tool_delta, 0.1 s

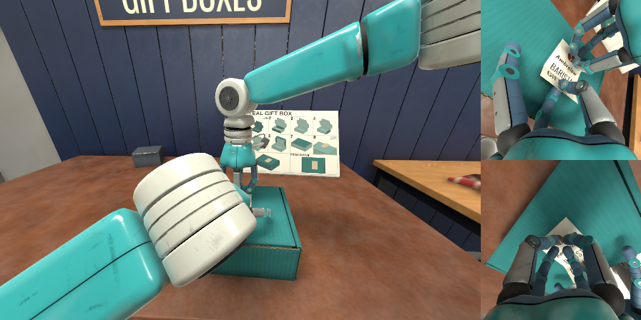R -5 219 339, 0 100 1, -8 1 -100, 13, tips 0 -13 123, 13 0 123, 0 13 123, -13 0 123. L -18 217 264, 7 63 77, 5 -78 63, 0, tips 0 4 122, 76 0 122, 0 -5 122, -75 0 122. Base. Head 0 22. Camera 331, 0 37 93, 100 0 0

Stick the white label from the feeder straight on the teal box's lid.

R500500503500500500501t500500500i500500500m500500500r500500500 L500500500t500486490i500500500m500513492r500500500 B500500500
